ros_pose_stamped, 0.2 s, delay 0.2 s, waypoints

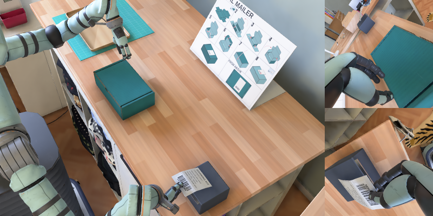R 443 -516 130, 94 26 -20, -21 0 -98, 0, tips 13 34 103, 17 42 104, 3 42 105. L 557 77 136, 5 0 -100, -4 100 0, 27, tips 13 -20 105, 18 -59 105, 3 -59 105. Base. Camera 143 -912 1108, 33 54 -78, 86 -52 0
right_pose: {position: {x: 0.4428, y: -0.5160, z: 0.1303}, orientation: {x: -0.604, y: 0.486, z: -0.368, w: 0.513}}
right_gripper: {position: 0.0000}
right_thumb: {thumb_x: 0.0128, thumb_y: 0.0338, thumb_z: 0.1035}
right_index: {index_x: 0.0172, index_y: 0.0420, index_z: 0.1041}
right_middle: {middle_x: 0.0032, middle_y: 0.0423, middle_z: 0.1045}
left_pose: {position: {x: 0.5567, y: 0.0771, z: 0.1360}, orientation: {x: -0.021, y: 0.999, z: 0.001, w: 0.026}}
left_gripper: {position: 0.0265}
left_thumb: {thumb_x: 0.0126, thumb_y: -0.0197, thumb_z: 0.1048}
left_index: {index_x: 0.0180, index_y: -0.0591, index_z: 0.1054}
left_middle: {middle_x: 0.0033, middle_y: -0.0586, middle_z: 0.1052}
base: {forward: 0.0000, left: 0.0000, turn_left: 0.000}

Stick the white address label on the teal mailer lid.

right_pose: {position: {x: 0.4519, y: -0.4327, z: 0.1509}, orientation: {x: -0.601, y: 0.487, z: -0.370, w: 0.514}}
right_gripper: {position: 0.0002}
right_thumb: {thumb_x: 0.0147, thumb_y: 0.0473, thumb_z: 0.0980}
right_index: {index_x: 0.0167, index_y: 0.0352, index_z: 0.1010}
right_middle: {middle_x: 0.0040, middle_y: 0.0383, middle_z: 0.1028}
left_pose: {position: {x: 0.5566, y: 0.0770, z: 0.1363}, orientation: {x: -0.025, y: 0.999, z: -0.002, w: 0.026}}
left_gripper: {position: 0.0268}
left_thumb: {thumb_x: 0.0124, thumb_y: -0.0198, thumb_z: 0.1050}
left_index: {index_x: 0.0180, index_y: -0.0586, index_z: 0.1047}
left_middle: {middle_x: 0.0033, middle_y: -0.0588, middle_z: 0.1055}
base: {forward: -0.0004, left: 0.0006, turn_left: 0.001}
